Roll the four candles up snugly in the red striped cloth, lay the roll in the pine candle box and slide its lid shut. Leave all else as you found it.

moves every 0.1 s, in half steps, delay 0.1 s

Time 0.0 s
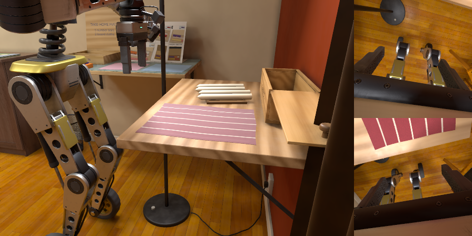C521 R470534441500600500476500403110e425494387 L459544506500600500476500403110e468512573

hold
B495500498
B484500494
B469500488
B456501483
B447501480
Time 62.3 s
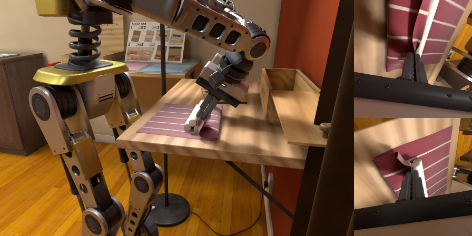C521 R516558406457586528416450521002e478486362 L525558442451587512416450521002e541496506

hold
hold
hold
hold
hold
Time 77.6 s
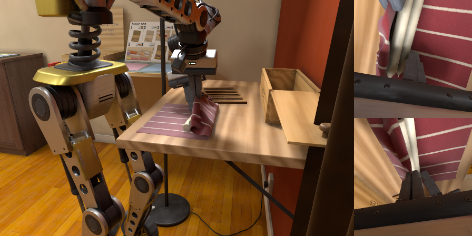C521 R515551425510594532403502524002e471478350 L513566441519588457408531523000e532499529

R483522504493500475500
R490520503496500481500
R496514502497500488500
hold
hold
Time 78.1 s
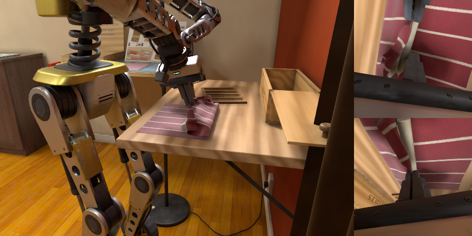C521 R511556426530591528406524523002e467482348 L513566441519588457408531523000e532499529

hold
hold
hold
hold
hold
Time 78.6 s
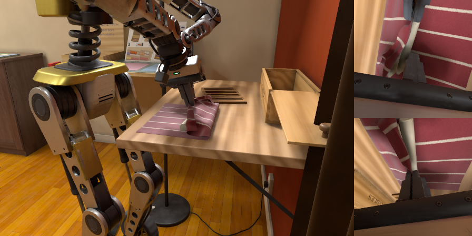C521 R511556426530591528406524523002e467483348 L513566441519588457408531523000e532499529

hold
hold
hold
hold
hold
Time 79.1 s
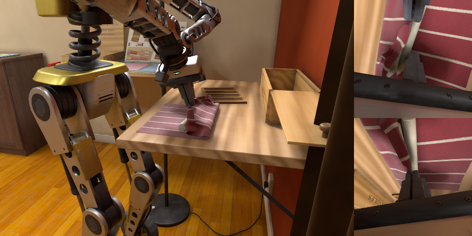C521 R511556426530591528406524523002e467483348 L513566441519588457408531523000e532499529

R500506500497500488500
R500510498495500477500
R498512500493500473500
R500510500493500475513
R500506500496500483500
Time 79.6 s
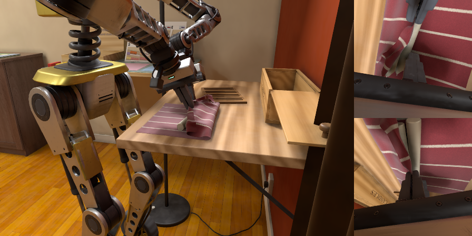C521 R510558426544586524411539522002e465487348 L513566441519588457408531523000e532499529

hold
R500500500
R500498500
R494488499500500502500
R490478499501500506512
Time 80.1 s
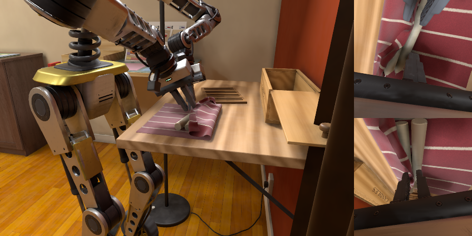C521 R511559426548584523413544521015e463490348 L513566441519588457408531523000e532499529

R494478497503500512500e511468495
R503486494502500518523e518462500
R515496492501500524500e525460507
R523500489500502530522
R526500487500502532500
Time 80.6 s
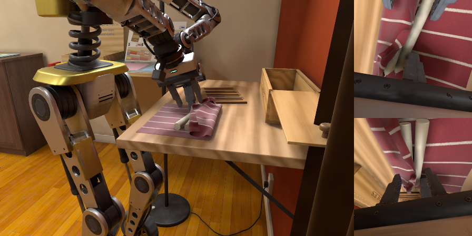C521 R511555424536590524408532522049e466482347 L513566441519588457408531523000e532499529

R526500487502502532523
R526500487502502532500
R523500489500502530500
R513500495502500518500
hold
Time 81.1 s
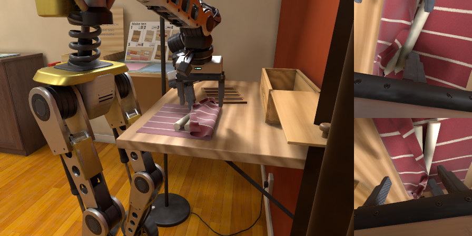C521 R518555421509597524403503524094e473476353 L513566441519588457408531523000e532499529

hold
R500500500
hold
hold
R496514500500500500511
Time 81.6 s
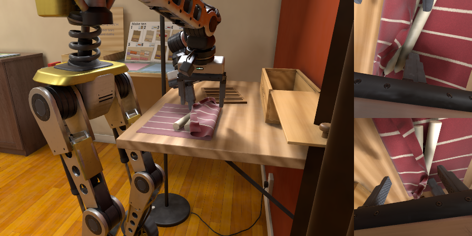C521 R518555421506597525403500524094e474477353 L513566441519588457408531523000e532499529

R494530501
R494544501
R498550500
R500542500
R500526500500500500497
